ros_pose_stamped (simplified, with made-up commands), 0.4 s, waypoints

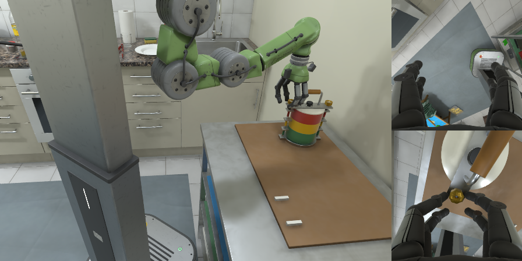R 467 -405 189, 0 0 -100, -46 -89 0, 31, tips 19 -23 147, 18 24 146, -18 24 146, -18 -24 147. L 325 477 195, 0 0 -100, 0 -100 0, 126, tips 18 74 147, 18 -74 147, -18 -74 147, -18 74 147. Base. Camera -460 -579 629, 70 44 -56, 55 -83 3
right_pose: {position: {x: 0.4670, y: -0.4047, z: 0.1889}, orientation: {x: -0.972, y: 0.236, z: -0.001, w: 0.002}}
right_gripper: {position: 0.0306}
right_thumb: {thumb_x: 0.0187, thumb_y: -0.0230, thumb_z: 0.1468}
right_index: {index_x: 0.0184, index_y: 0.0236, index_z: 0.1464}
right_middle: {middle_x: -0.0184, middle_y: 0.0236, middle_z: 0.1465}
right_ring: {ring_x: -0.0184, ring_y: -0.0237, ring_z: 0.1466}
left_pose: {position: {x: 0.3247, y: 0.4775, z: 0.1954}, orientation: {x: -1.000, y: 0.000, z: 0.001, w: 0.001}}
left_gripper: {position: 0.1261}
left_thumb: {thumb_x: 0.0184, thumb_y: 0.0740, thumb_z: 0.1466}
left_index: {index_x: 0.0184, index_y: -0.0741, index_z: 0.1465}
left_middle: {middle_x: -0.0184, middle_y: -0.0741, middle_z: 0.1465}
left_ring: {ring_x: -0.0184, ring_y: 0.0741, ring_z: 0.1465}
base: {forward: 0.0000, left: 0.0000, turn_left: 0.000}

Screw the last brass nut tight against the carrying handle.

right_pose: {position: {x: 0.4671, y: -0.4047, z: 0.1890}, orientation: {x: -0.972, y: 0.237, z: -0.001, w: 0.002}}
right_gripper: {position: 0.0082}
right_thumb: {thumb_x: 0.0185, thumb_y: -0.0199, thumb_z: 0.1460}
right_index: {index_x: 0.0184, index_y: 0.0155, index_z: 0.1464}
right_middle: {middle_x: -0.0184, middle_y: 0.0154, middle_z: 0.1465}
right_ring: {ring_x: -0.0184, ring_y: -0.0155, ring_z: 0.1466}
left_pose: {position: {x: 0.3246, y: 0.4772, z: 0.1956}, orientation: {x: -1.000, y: 0.000, z: 0.000, w: 0.001}}
base: {forward: 0.0003, left: 0.0001, turn_left: 0.001}
